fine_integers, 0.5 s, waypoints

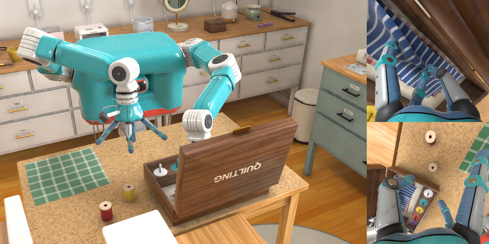R 550 -95 188, 21 -1 -98, -95 25 -20, 70, tips 0 -42 123, 97 0 108, 0 42 123, -96 0 109. L 650 102 47, 28 5 -96, 95 11 29, 0, tips 0 6 126, 75 0 122, 0 -5 127, -75 0 122. Base. Camera 1474 -245 794, -82 27 -50, 32 95 0
54989,-9546,18807,-18191,23568,-2006,6983,0,-4167,12293,9660,0,10824,0,4157,12322,-9599,0,10881,65003,10187,4677,19510,22032,3359,0,0,577,12581,7520,0,12200,0,-475,12717,-7529,0,12209,0,0,0

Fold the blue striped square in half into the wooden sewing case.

54997,-9551,18800,-18191,23568,-2004,7000,0,-4176,12290,9663,0,10842,0,4184,12322,-9622,0,10877,65495,9934,4829,19009,21939,3755,0,0,-940,11708,7571,0,12151,0,1808,11522,-7493,0,12225,-26,1,-6
